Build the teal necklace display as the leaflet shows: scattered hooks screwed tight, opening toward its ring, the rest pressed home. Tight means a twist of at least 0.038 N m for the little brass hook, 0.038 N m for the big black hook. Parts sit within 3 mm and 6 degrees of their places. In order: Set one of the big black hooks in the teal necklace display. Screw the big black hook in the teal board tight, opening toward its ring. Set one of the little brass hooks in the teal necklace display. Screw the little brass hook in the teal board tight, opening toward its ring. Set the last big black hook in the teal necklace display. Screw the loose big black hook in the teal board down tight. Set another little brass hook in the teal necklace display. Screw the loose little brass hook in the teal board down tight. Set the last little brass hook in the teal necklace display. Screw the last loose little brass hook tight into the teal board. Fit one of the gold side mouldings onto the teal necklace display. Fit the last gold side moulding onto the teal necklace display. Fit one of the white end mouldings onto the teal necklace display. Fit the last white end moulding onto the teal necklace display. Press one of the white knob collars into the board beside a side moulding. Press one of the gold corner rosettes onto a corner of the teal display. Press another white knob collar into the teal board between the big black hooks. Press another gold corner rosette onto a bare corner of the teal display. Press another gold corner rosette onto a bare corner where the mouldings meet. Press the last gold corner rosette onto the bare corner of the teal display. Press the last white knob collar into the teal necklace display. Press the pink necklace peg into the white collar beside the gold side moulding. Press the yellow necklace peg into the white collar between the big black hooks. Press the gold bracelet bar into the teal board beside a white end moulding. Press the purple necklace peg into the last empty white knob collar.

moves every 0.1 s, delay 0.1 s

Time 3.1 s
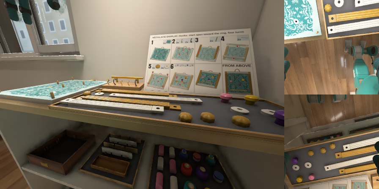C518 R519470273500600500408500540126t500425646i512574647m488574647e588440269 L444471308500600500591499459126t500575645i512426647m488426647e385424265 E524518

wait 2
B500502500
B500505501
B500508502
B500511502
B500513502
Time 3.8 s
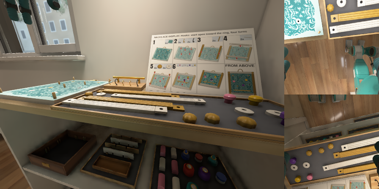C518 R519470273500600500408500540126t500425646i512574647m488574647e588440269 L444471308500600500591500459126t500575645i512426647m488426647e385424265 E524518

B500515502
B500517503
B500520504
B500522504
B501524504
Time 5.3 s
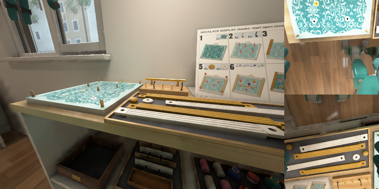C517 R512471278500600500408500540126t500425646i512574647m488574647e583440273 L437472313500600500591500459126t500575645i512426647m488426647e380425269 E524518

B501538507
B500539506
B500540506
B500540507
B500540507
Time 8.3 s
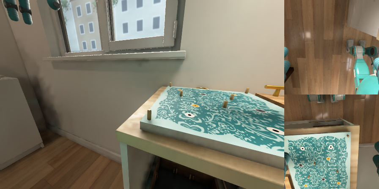C518 R515470276500600500408500540126t500425646i512574647m488574647e585439273 L441471312501600500591499459126t500575645i512426647m488426647e382424268 E524518

hold
hold
E493500
E472500
E439499
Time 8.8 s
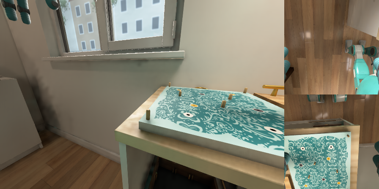C518 R515470276500600500408500539126t500425646i512574647m488574647e585439273 L441471312500600500591499460126t500575645i512426647m488426647e381424268 E523518

E406499
E382499
E374499
E383499
E408499
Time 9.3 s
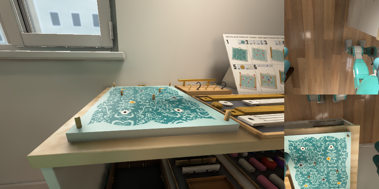C517 R492471279500600500400500492126t500425646i512574647m488574647e555440308 L409472276501600500600499506126t500575645i512426647m488426647e377425209 E492517

E444499
hold
hold
hold
hold
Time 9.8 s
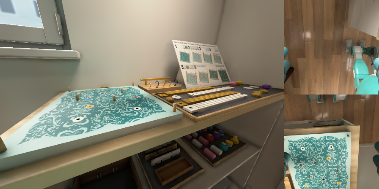C517 R473471273500600500407500462126t500425646i512574647m488574647e524440320 L395472245501600500593499536126t500575645i512426647m488426647e385425172 E477517

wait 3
Le492509503
Le484518505
Le482520507
Le484518508
Le487516508
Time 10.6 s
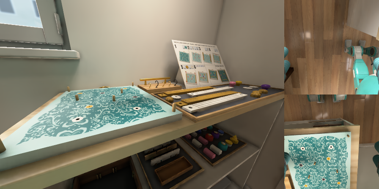C517 R473470273500600500408500462126t500425646i512574647m488574647e524440320 L395472245501600500593499537126t500575645i512426647m488426647e380430173 E477517

Le489515507
Le490513507
Le492510506
Le494508506
Le494508505
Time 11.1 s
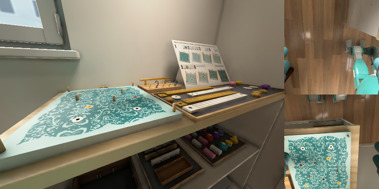C517 R473470273500600500408500462126t500425646i512574647m488574647e524440320 L395472245500600500593500537126t500575645i512426647m488426647e374438177 E477517

Rt500502500i500498500m500498500 L501500501
R502501504500504500500t500511500i500489500m500489500e508494501 L503502506
R504502509500510500500t500512500i500488500m500488500e516488501 L505506513500500499500
R508503516500519500500t500511500i500489500m500489500e529481502 L510510524
R511505523500527500500t500508499i500490499m500490499e535484504 L514514534501499499500
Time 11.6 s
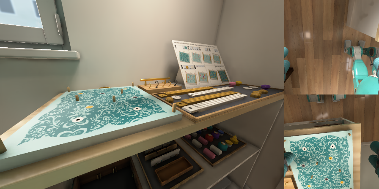C517 R474471275500600500405500469114t500434646i512565647m488565647e527438321 L396473247501600500593499537126t500575645i512426647m488426647e372441182 E477517

R513505528500532501500t500506500i500489500m500489500e534494506 L516517541
R514506529500534501500t500505500i500489500m500489500e532500506 L517519543501500498500e490512551
R515507530500535500500t500506500i500488500m500488500e531501505 L518522543501500498500e495511548
R514506530500535500500t500507500i500489500m500489500e530501503 L517525541501499499500e497514546
R514506530500536500500t500508500i500489500m500489500e529502502 L516530539501499499500e498517541
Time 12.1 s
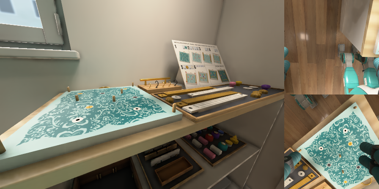C517 R481474289500600500404500527089t500444646i512549647m488549647e545434323 L405482268504600501593496537126t500575645i512426647m488426647e366447208 E477517

R514506530500536500500t500508500i500488500m500488500e528501501 L515533538502500498500
R515507530500535500500t500509500i500488500m500488500e526502500 L514535535502500498500
R515506530500534500500t500509500i500488500m500488500e526503500 L513537532
R514507530500535500500t500509500i500488500m500488500e523502499 L512538531501499499500
R514508529500535500500t500510500i500488500m500488500 L512538531501499498500
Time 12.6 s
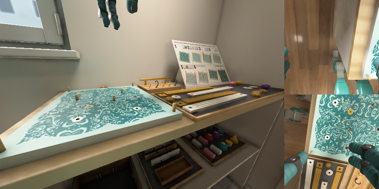C517 R489477306500600499442500582060t500456646i512533647m488533647e560435323 L414500289506600502592493538126t500575645i512426647m488426647e367457228 E477517

R514509529501535500500t500512500i500487500m500487500 L512538530
R514510528501535500500t500512500i500489500m500489500 L511534528502500499500
R513513527500535500500t500513500i500494500m500494500 L509527522
R513514527500535500500t500513500i500496500m500496500e516505498 L506518515
R513515527501535500500e514502497 L503510507
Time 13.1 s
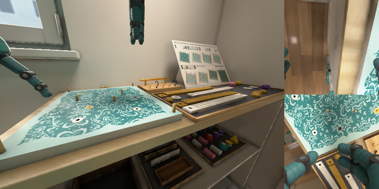C517 R497483321500600500506500600028t500472646i512517647m488517647e571438323 L420520304509600503592491539126t500575645i512426647m488426647e372469242 E477517

R513516526501535500500t500507498i500493498m500493498
R512517526500535500500t500503500i500499500m500499500
R513518526500536500500t500506498i500496498m500496498
R513517527501536500500t500513496i500492497m500492497
R513516526500535500500t500501500i500502500m500502500
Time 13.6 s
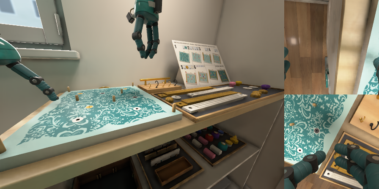C517 R504492336500600500567500574013t500483645i512513646m488513646e577441322 L421522306509600504592491539126t500575645i512426647m488426647e372470243 E477517

R512516526500535500500
R512517526501535500500i500506502m500506502
R513517526501535500500
R513518526500535500500
R512516525500534500500
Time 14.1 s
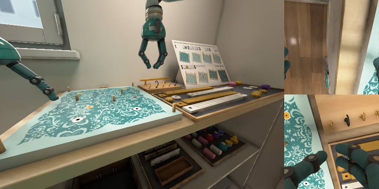C517 R510501349500600500597500523012t500485645i512514646m488514646e580445322 L421522306509600504592491539126t500575645i512426647m488426647e372470243 E477517

R511515523501532500500
R509512518501525500500
R506508512500516500500
R503504507500509500500
hold
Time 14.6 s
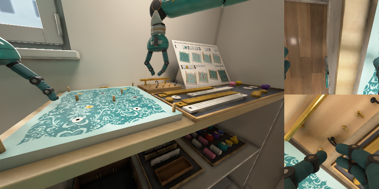C517 R516509361500600500594500465013t500484645i512514646m488514646e580448323 L421522306509600504592491539126t500575645i512426647m488426647e372470243 E477517

hold
R500505497e502496498
R500510495501499500500e503500499
R500512496e502503500
R500514497
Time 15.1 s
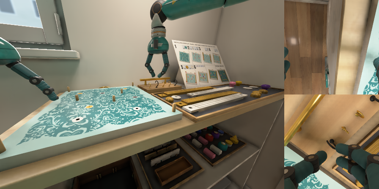C517 R517511361500600500593500463013t500484645i512514646m488514646e581448323 L421522306509600504592490539126t500575645i512426647m488426647e372470243 E477517

R500512499
R500510500
hold
hold
R500500500
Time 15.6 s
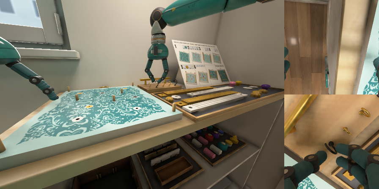C517 R517517360500600500593500463013t500484645i512514646m488514646e581450323 L421522306509600504592490539126t500575645i512426647m488426647e372470243 E477517

Rt500504500i500495500m500495500
hold
Rt500504500
Rt500504500i500495500m500495500
Rt500504500i500495500m500495500
Rt500504500i500495500m500495500
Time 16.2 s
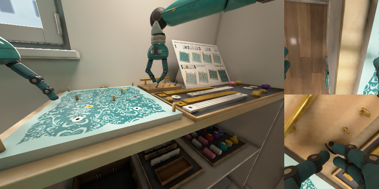C517 R517517360500600500593500463002t500489645i512508647m488508647e581450323 L421522306509600504592491539126t500575645i512426647m488426647e372470243 E477517

Rt500504500
Rt500501500i500499500m500499500
Rt500501499i500498499m500500499
Rt500502499i500496498m500498499
hold
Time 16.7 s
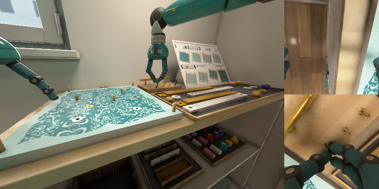C517 R517517360500600500593500463000t500492645i512506647m488505646e581450323 L421522306509600504592491539126t500575645i512426647m488426647e372470243 E477517

Ri500497499
hold
hold
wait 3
R500496500
R500491499
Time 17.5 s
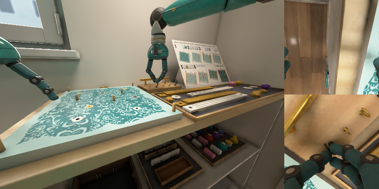C517 R517517360500600500593500463000t500492645i512505647m488503646e581450323 L421522306509600504592491539126t500575645i512426647m488426647e372470243 E477517

R499485498
R497483495
R489484484
R480488471
R475493463
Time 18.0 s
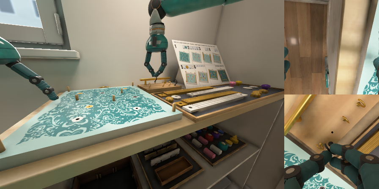C517 R513509355500600501593500463000t500492645i512505647m488503646e581447323 L421522306509600504592491539126t500575645i512426647m488426647e372470243 E477517

R473497461
R473500460499501501500e487495503
R473501460e483493503
R475504462
R477508466
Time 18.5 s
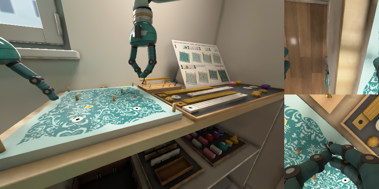C517 R499508334500600500593500462000t500492645i512505647m488503646e574444324 L421522306509600504592491539126t500575645i512426647m488426647e372470243 E477517

R483509476
R490509485
R496506493
hold
hold
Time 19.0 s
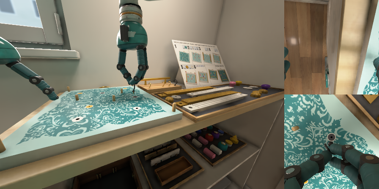C517 R492512324500600500593500462000t500492645i512505647m488503646e567445326 L421522306509600504592491539126t500575645i512426647m488426647e372470243 E477517

hold
R501502502500501500500
R502504504
R502505505499502500500
R502505504
R501504502
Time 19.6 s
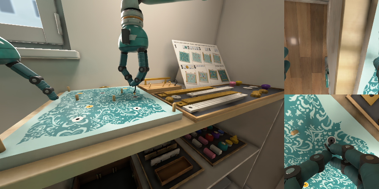C517 R493513326500600499592500461000t500492645i512505647m488503646e567446326 L421522306509600504592491539126t500575645i512426647m488426647e372470243 E477517

hold
R500500500
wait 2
R500501500500501499500
R500502499
R500503499
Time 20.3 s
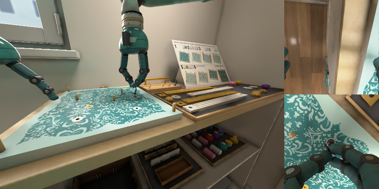C517 R493515326501600499591499459000t500492645i512505647m488503646e567446326 L421522306509600504592491539126t500575645i512426647m488426647e372470243 E477517

R500503500
R500503500
R500502500
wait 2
R500499500
R500498500
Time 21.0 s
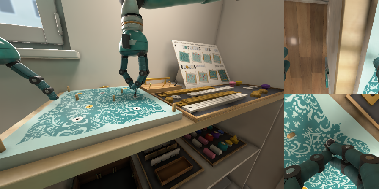C517 R493516326501600499591499459000t500492645i512505647m488503646e567447327 L421522306509600504592491539126t500575645i512426647m488426647e372470243 E477517

R500498500
hold
hold
hold
R500499500t500501500i500499500
Rt500499500i500501500
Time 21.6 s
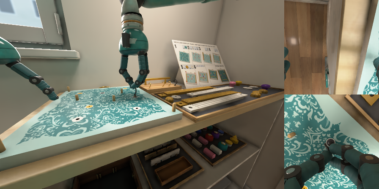C517 R493515326501600499591499459000t500492645i512505647m488503646e567447326 L421522306509600504592491539126t500575645i512426647m488426647e372470243 E477517

R500497500t500498500i500502500m500502500
R500495500t500497500i500503500m500503500
R501493499500502499500t500493500i500508500m500508500
R503492497500504499500t500486500i500516500m500516501
R504493496499506498500t500479500i500522500m500524501
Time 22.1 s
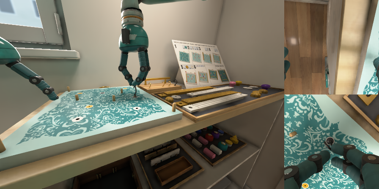C517 R493512326501600499591498457004t500488645i512509647m488508646e567446326 L421522306509600504592491539126t500575645i512426647m488426647e372470243 E477517

R505496496499507498500t500474500i500527500m500528501
R505497495499507498500t500472500i500528500m500530500
R506497494498508497500t500471500i500529500m500530500
R506497493498509497500t500473500i500529500m500529500
R506498493498510497500t500472500i500524500m500524500
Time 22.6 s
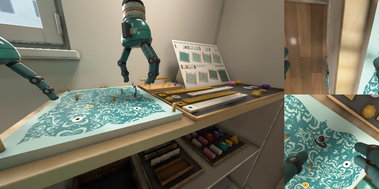C517 R496510323505600496583494445081t500450646i512547647m488548647e568444326 L421522306509600504592491539126t500575645i512426647m488426647e372470243 E477517

R507499493498510497500t500481500i500519500m500518500
R508499493498510497500i500514499m500514499e502495498
R507499493498510497500t500496499
R507498493497511497500
R508499493497511497500
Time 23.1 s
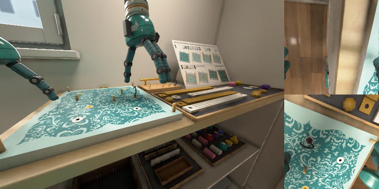C517 R500509319509599491571487431126t500426646i512574647m488574647e569442325 L421522306509600504592491539126t500575645i512426647m488426647e372470243 E477517

R507499493498510498500t500499500
R507498493497509498500
R506498494497509498500
R506499495498508498500
R506499495498507498500
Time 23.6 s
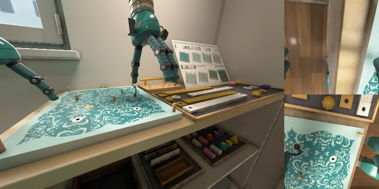C517 R504509315511598484556481420126t500425646i512574646m488574647e572442324 L421522306509600504592490539126t500575645i512426647m488426647e372470243 E477517

R505499495498507499500
R504500496498506499500
R502500498
hold
hold
